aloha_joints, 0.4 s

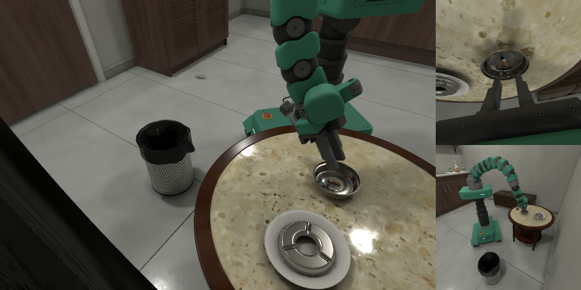R joints -60 24 9 21 60 12 -140, 270 560 570, -36 44 -82, -77 -63 0, 26. Torso joints 218. Camera 576 913 976, -10 -74 -67, -99 16 -3
[-1.054, 0.427, 0.153, 0.367, 1.053, 0.201, -2.450, 0.24, 0.218]

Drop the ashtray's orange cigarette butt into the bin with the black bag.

[-1.122, 0.464, 0.170, 0.340, 1.105, 0.205, -2.468, 0.24, 0.218]
